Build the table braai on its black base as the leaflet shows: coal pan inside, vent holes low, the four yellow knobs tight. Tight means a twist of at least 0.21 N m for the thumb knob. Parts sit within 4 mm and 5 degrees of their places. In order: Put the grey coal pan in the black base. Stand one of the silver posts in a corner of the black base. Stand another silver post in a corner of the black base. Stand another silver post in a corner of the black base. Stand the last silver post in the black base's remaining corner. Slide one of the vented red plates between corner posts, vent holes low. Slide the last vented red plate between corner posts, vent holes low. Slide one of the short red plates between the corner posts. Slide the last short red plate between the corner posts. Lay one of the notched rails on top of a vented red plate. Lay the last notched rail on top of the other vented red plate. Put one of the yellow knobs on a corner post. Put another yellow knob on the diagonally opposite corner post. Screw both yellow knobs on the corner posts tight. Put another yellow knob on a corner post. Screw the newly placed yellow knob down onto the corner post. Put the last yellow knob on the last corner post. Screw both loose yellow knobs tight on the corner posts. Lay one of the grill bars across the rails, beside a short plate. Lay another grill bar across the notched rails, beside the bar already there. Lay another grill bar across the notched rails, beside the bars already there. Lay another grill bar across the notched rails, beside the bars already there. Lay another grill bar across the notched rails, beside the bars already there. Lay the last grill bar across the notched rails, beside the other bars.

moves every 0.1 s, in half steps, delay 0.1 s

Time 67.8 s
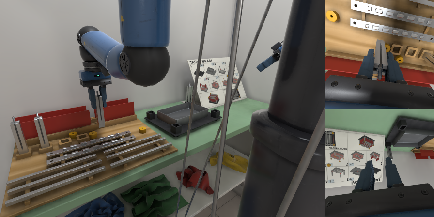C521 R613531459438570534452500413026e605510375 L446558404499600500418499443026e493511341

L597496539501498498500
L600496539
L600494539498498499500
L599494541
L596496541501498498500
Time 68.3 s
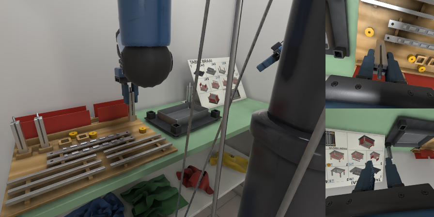C521 R613531459438570534452500413026e605510375 L473557414499600499418498442026e494511338

L597496539
L599496541
L599494543501498498500
L599496541
L599496541500498497500
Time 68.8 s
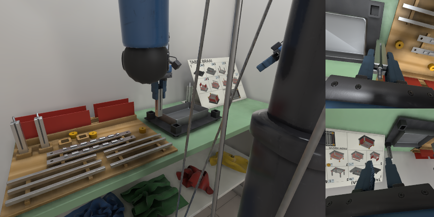C521 R613531459438571534452500413026e605510375 L500556425499600500419499441026e493511346

L599498541
L598498542501498498500
L599498543
L600496542
L599498541500498500500
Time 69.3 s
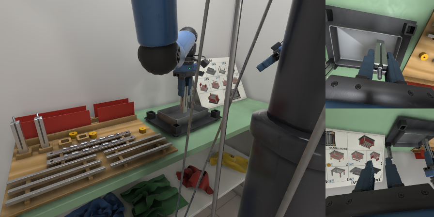C521 R613531459438571534452500413026e605510375 L527556436499600500420499440026e500508360

L599498541
L599500541500498497500
L596500541
L590500539501498498500
L578502534
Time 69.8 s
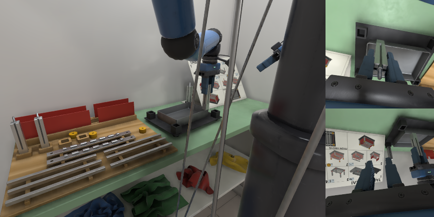C521 R613531459438571534452500413026e605510375 L554556447499600499421499439026e513501377

L564506527
L543506517
hold
L502498501
hold
